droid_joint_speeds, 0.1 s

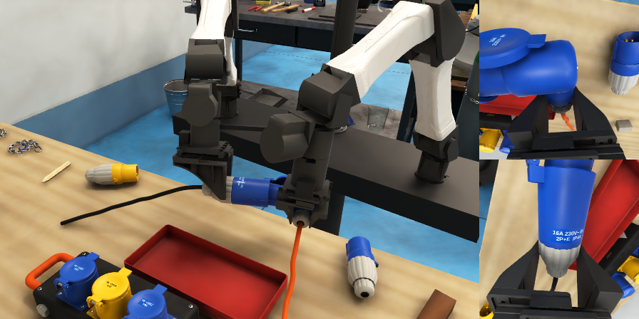R joints 32 33 79 53 92 95, 447 -11 111, 24 11 -96, 86 44 27, 53. L joints 21 25 92 52 95 41, 421 149 92, 21 2 -98, -34 94 -5, 33. Camera 979 402 578, -70 -50 -51, -58 81 0

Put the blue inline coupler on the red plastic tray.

[0.00, 0.00, 0.00, 0.00, 0.00, 0.00, 0.42, 0.00, 0.00, 0.00, 0.00, 0.00, 0.00, 0.69]
